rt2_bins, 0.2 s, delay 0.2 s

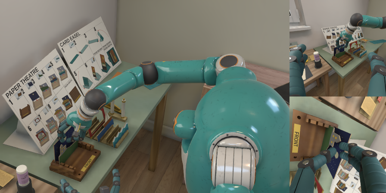R 583 10 903, 48 2 -88, 85 23 47, 5, tips 0 -11 145, 12 11 146, -12 11 146. L 379 292 1052, 62 -78 -8, -78 -62 -4, 126, tips 0 75 145, 12 -74 147, -12 -74 147. Base. Camera 147 896 1790, 14 -81 -57, -97 -23 9

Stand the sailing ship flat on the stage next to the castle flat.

0 119 92 128 149 141 113 226 128 128 128 128 128 128 128 128 128 128 128 128 128 128 128 0 128 128 128 128 128 128 128 128 128 128 128 128
